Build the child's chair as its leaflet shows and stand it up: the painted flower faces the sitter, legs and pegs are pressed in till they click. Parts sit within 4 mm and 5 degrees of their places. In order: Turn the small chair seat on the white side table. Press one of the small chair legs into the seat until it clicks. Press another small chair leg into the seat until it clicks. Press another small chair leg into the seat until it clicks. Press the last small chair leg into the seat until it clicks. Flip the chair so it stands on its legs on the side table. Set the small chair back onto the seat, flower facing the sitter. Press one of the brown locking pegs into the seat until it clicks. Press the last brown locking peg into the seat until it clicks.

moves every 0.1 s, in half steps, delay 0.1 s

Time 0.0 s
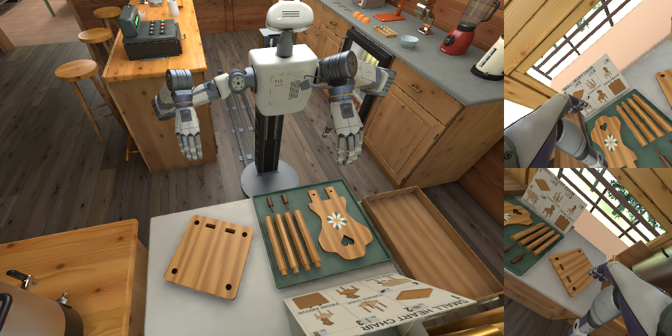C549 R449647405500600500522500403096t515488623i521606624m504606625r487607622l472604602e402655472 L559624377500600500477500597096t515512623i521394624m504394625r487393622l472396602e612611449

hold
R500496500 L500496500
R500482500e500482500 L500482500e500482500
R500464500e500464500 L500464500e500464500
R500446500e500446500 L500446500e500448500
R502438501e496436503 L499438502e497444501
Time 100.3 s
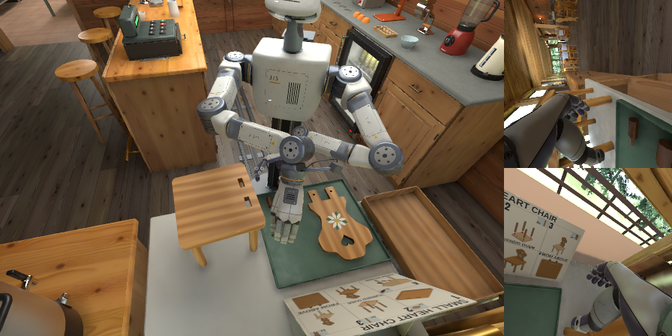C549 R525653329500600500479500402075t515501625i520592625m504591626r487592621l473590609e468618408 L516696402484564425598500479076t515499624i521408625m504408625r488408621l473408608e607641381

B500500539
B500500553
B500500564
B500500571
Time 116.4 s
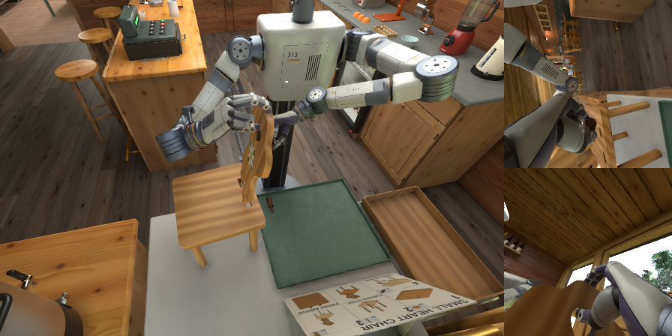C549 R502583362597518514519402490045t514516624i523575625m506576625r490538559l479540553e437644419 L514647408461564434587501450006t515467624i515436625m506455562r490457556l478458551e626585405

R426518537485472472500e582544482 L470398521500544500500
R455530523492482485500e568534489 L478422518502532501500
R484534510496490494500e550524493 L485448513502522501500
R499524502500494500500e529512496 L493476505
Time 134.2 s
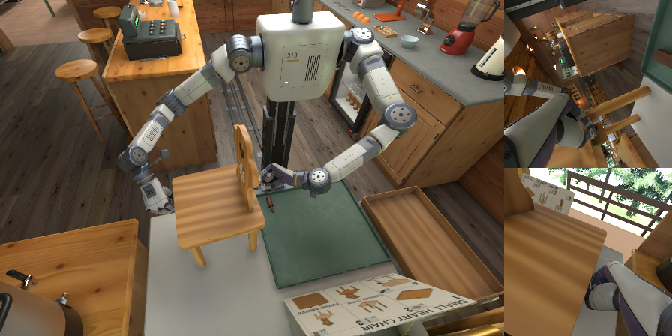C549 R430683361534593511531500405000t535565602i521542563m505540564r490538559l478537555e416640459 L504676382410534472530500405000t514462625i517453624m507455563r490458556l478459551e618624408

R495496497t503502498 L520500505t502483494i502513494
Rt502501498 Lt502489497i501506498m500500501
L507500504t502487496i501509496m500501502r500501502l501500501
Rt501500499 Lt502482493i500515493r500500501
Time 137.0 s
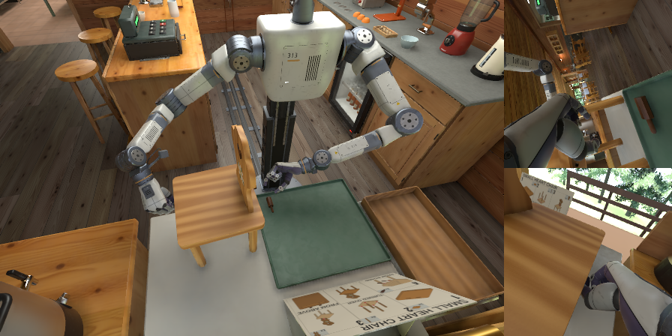C549 R429683361533594510531499405000t534565602i521542563m505540564r490538559l478537555e416640458 L518694393444547432579507440025t514481624i515425625m507456574r490460566l479460559e638640426

L495538520512444493500i500501500e472586575
L493534519511444492500
L490530515511444492500
L489526513512442493500
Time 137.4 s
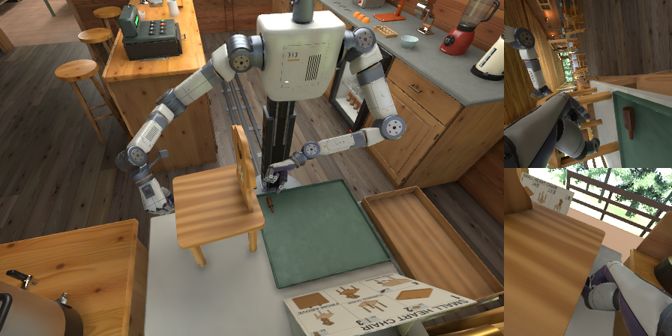C549 R429683361533594510531499405000t534565602i521542563m505540564r490538559l478537555e416640458 L519701396473555421596507472024t515480624i515426626m507456574r490460566l479460559e633655438

L487524509512444493500
L483528507511446492500
L482534505510452494500
L485540504506466496500
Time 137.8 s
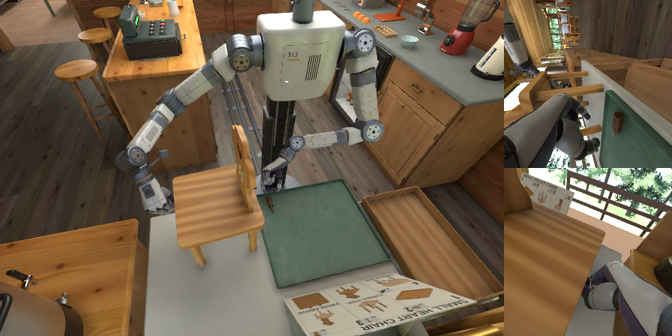C549 R429683361533594510531499405000t534565602i521542563m505540564r490538559l478537555e416640458 L518707398504562422600503507024t515480624i515426626m507456574r490460566l479460559e621668450

L493542501504482497500
L498528499
Le496500498
hold
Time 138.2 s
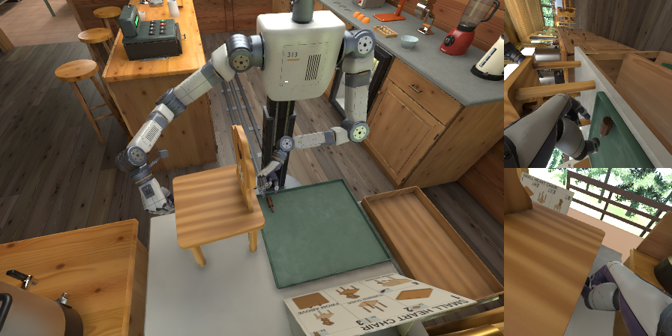C549 R429683361533594510531499405000t534565602i521542563m505540564r490538559l478537555e416640458 L517714399518565426597500523024t515480624i515426626m507456574r490460566l479460559e612673456

hold
hold
hold
hold
L500514496
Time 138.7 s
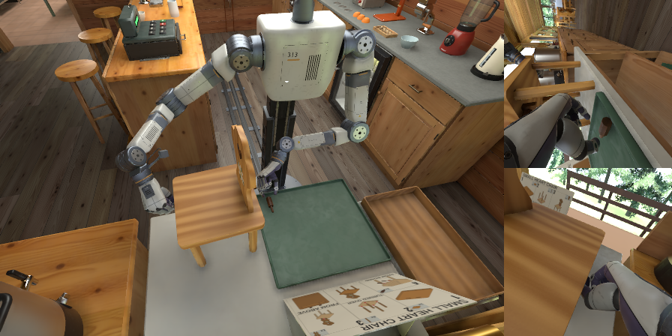C549 R429683361533594510531499405000t534565602i521542563m505540564r490538559l478537555e416640458 L516714399517565426597500523024t515480624i515426626m507456574r490460566l479460559e612672455

L501526494
L500536491
L499534493
L501532494
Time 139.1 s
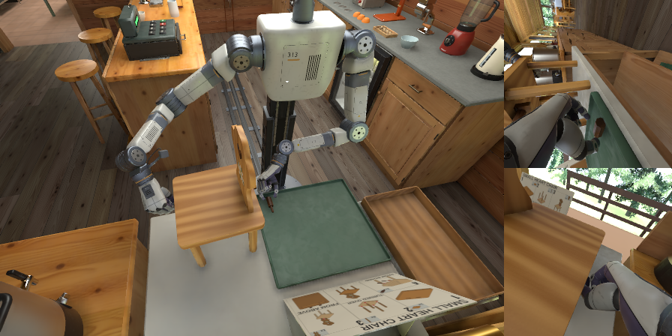C549 R429683361533594510531499405000t534565602i521542563m505540564r490538559l478537555e416640458 L517719397518565426597500523024t515480624i515426626m507456574r490460566l479460559e611673456

L503528495
L502518496
hold
hold
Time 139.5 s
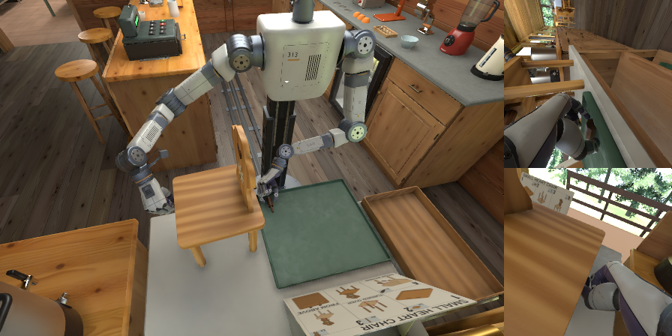C549 R429683361533594510531499405000t534565602i521542563m505540564r490538559l478537555e416640458 L517723396517565426597500523024t515480624i515426626m507456574r490460566l479460559e610673457

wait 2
Lt500496501i500506500
hold
Lt500496500i500506500
Lt500495500i500506500
Lt500495500i500506500
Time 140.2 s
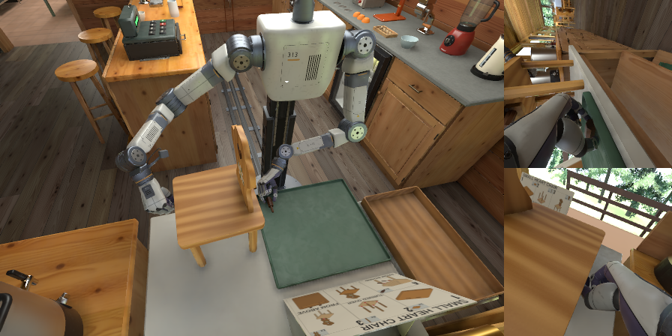C549 R429683361533594510531499405000t534565602i521542563m505540564r490538559l478537555e416640458 L517723396517565426597500523018t515477625i515432626m507456574r490460566l479460559e610673457

Li500506500
Lt500495500i501506500
Lt499497500i500502500
Lt501486496i502514495m500500499r500500499l500500499
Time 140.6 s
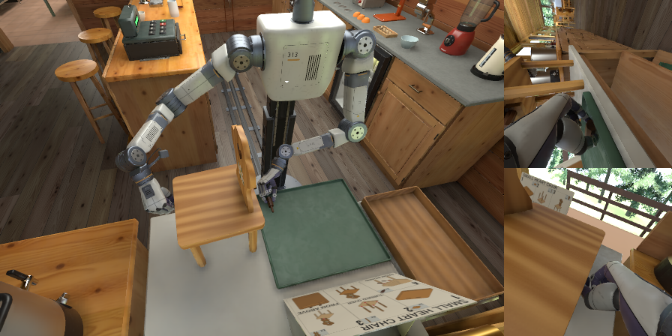C549 R429683361533594510531499405000t534565602i521542563m505540564r490538559l478537555e416640458 L517723396517565426597500523011t515473625i515438626m507456574r490460566l479460559e610673457

Lt503473490i505526488m500500497r500500497l500500497
Lt504464483i507535481l501500497
Li507533482m500500497r500500497
Lt504464484i507534482m500500497r500500497l501499498
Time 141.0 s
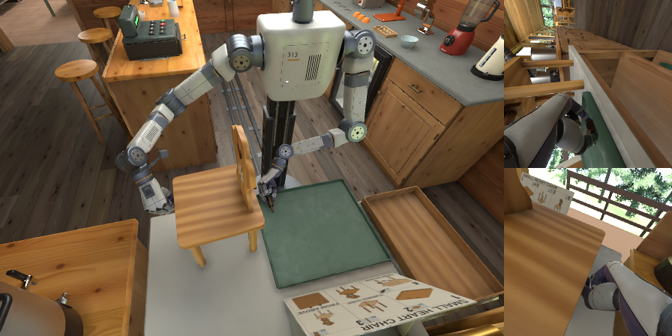C549 R429683361533594510531499405000t534565602i521542563m505540564r490538559l478537555e416640458 L517723396517565426597500523008t515470624i515440625m507456572r491460563l479460557e610673457

Lm500500497l500500498
Lm500500497r500500497l500500498
Lm500500497r499500497l500500498
hold
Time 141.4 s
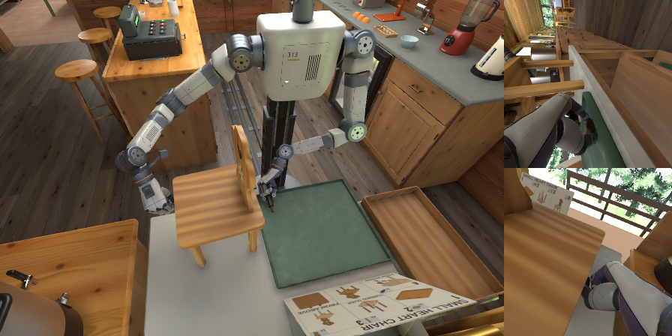C549 R429683361533594510531499405000t534565602i521542563m505540564r490538559l478537555e416640458 L517723396517565426597500523007t515470624i516440625m507456568r491460560l479460554e610673457

Lm500500497r500499498l500499498
L498500499
Lt505464484m500500497r500499498l500499498
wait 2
R500500487 L500478500m500499499r500498499
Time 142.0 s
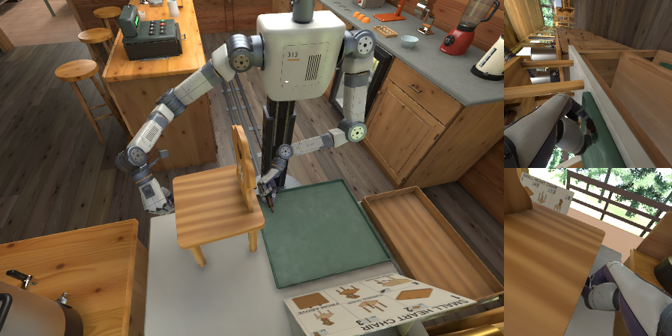C549 R429683361533594510531499405000t534565602i521542563m505540564r490538559l478537555e416640458 L517723396517565426597500523007t515470624i516440625m507456564r490459556l478459551e610673457

R499500470 L501456498498504499500e516490481
R499498457 L504432491498514499500e535478461
R502500450 L509426482500526500500e552464439
R506500447501500503500 L514434471502540501500e567446422
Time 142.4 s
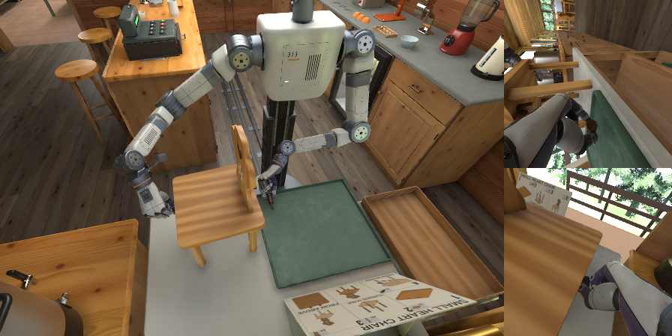C549 R429683355533594510531499405000t534565602i521542563m505540564r490538559l478537555e417639454 L517715396514564424598500518008t515470624i516440625m507455563r490457556l478459551e613671454

R510500447 L518448464500550500500e574424407
R516498450 L520456459500556500500
R518500453 L518456458502558501500
R518500458 L517456457502560501500
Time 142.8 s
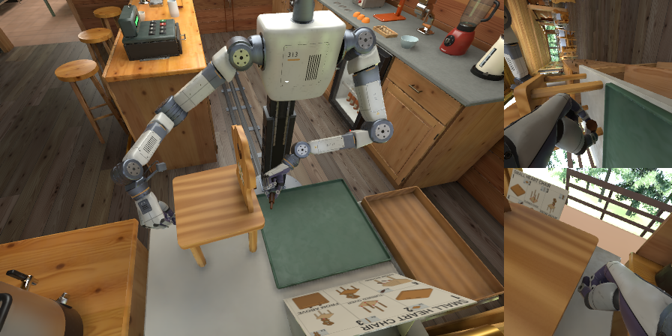C549 R431683346532594511531500405000t534565602i521542563m505540564r490538559l478537555e419639444 L519705389490564424599500486008t515470624i516440625m507455563r490457556l478459551e625659438

R517502466 L517454457502560501500
R511500478 L517452457502558501500
L516448454502558501500
L517448452502558501500
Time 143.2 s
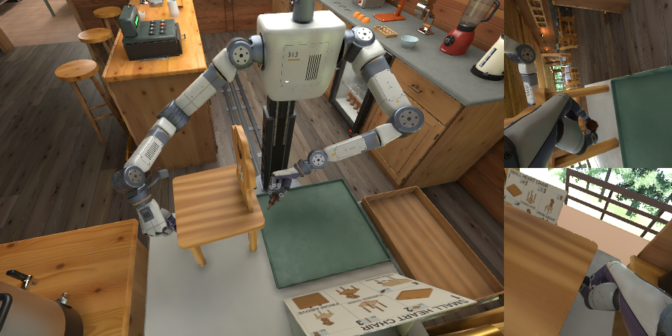C549 R433683340532594511531500405000t534565602i521542563m505540564r490538559l478537555e422640437 L521696382462564433587500451008t515470624i516440625m507455563r490457556l478459551e632632417

L515446452501558498500
L513444451501558498500e428370456
L510442452501558498500e439418475
Re499506502 L510444452501558498500e447460485
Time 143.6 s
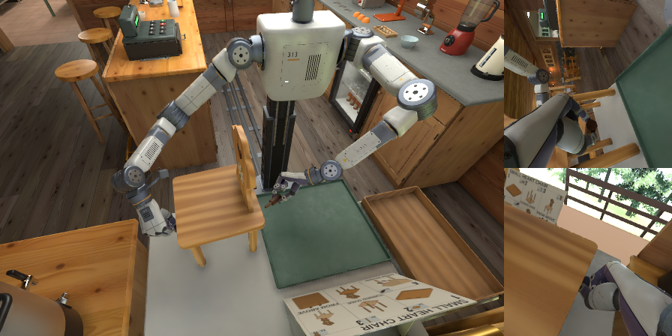C549 R433683340532594511531500405000t534565602i521542563m505540564r490538559l478537555e422640437 L522686374440563451563500423008t515470624i516440625m507455563r490457556l478459551e622601404

Re502504501 L507446454501556498500e448486488
Re499492502 L487456458501544498500e443508490
L466472465501530498500e443524494
L454488475e451532496
